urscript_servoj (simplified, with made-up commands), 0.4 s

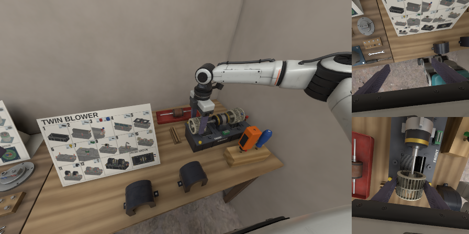R joints 102 39 -110 87 100 -79 131, 521 -225 142, 0 0 -100, -100 -7 0, 79. L joints 149 66 -113 112 -56 110 -132, 330 321 387, 0 0 -100, 0 -100 0, 128. Torso joints 407. Base. Camera 151 -21 563, 72 -19 -67, -25 -97 0
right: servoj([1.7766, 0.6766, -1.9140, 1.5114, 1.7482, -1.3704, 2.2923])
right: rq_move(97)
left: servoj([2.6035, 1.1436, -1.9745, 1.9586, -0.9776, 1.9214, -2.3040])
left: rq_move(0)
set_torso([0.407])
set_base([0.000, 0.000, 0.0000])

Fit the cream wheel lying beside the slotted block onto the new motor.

right: servoj([1.7742, 0.7475, -1.9098, 1.4986, 1.7362, -1.3863, 2.2136])
right: rq_move(117)
left: servoj([2.6040, 1.1442, -1.9744, 1.9595, -0.9774, 1.9216, -2.3035])
set_base([0.000, 0.000, 0.0003])
